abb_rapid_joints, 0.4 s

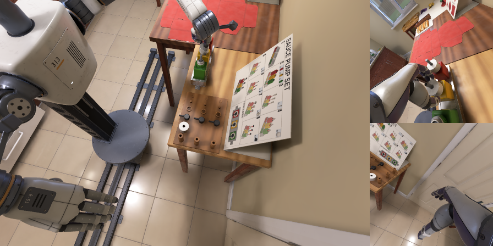R joints 17 111 13 114 105 -74 28, 431 -396 1193, 0 0 -100, 100 0 0, 96, tips 15 -12 123, 21 106 124, 4 106 125, -13 107 122, -28 104 102. L joints 112 33 -120 85 92 -108 152, 569 297 987, 2 1 -100, 31 -95 0, 50, tips 15 -14 124, 24 -79 125, 6 -80 125, -10 -40 66, -22 -39 60. Torso joints 654. Base. Camera 656 -356 1626, -12 38 -92, 97 23 -3
T_ROB_R: MoveAbsJ [16.6,111.4,13.1,114.0,105.4,-74.4,28.0], vmax, fine, tool0;
T_ROB_R: g_MoveTo 96.0;
T_ROB_R: Set_thumb [15.0,-12.1,123.1];
T_ROB_R: Set_index [21.1,105.7,124.2];
T_ROB_R: Set_middle [4.0,106.3,125.3];
T_ROB_R: Set_ring [-12.5,106.7,121.6];
T_ROB_R: Set_little [-28.1,104.4,102.2];
T_ROB_L: MoveAbsJ [112.1,32.9,-119.9,84.7,92.5,-107.8,152.3], vmax, fine, tool0;
T_ROB_L: g_MoveTo 50.5;
T_ROB_L: Set_thumb [15.0,-14.0,124.3];
T_ROB_L: Set_index [23.6,-79.5,125.0];
T_ROB_L: Set_middle [5.8,-79.6,125.1];
T_ROB_L: Set_ring [-10.3,-40.4,66.1];
T_ROB_L: Set_little [-21.5,-39.1,59.5];
Set_torso [654.3];
Set_base [0.0,0.0,0.0];

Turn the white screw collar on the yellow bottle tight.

T_ROB_R: MoveAbsJ [16.8,111.2,12.8,114.1,105.2,-74.4,28.1], vmax, fine, tool0;
T_ROB_R: Set_thumb [14.9,-12.0,123.1];
T_ROB_L: MoveAbsJ [111.3,29.1,-122.1,75.4,102.4,-110.9,162.5], vmax, fine, tool0;
T_ROB_L: g_MoveTo 50.6;
T_ROB_L: Set_thumb [15.1,-14.1,124.3];
T_ROB_L: Set_index [23.6,-79.6,125.0];
T_ROB_L: Set_middle [5.8,-79.7,125.0];
T_ROB_L: Set_ring [-10.3,-40.4,66.3];
T_ROB_L: Set_little [-21.5,-39.3,59.5];
Set_torso [655.7];
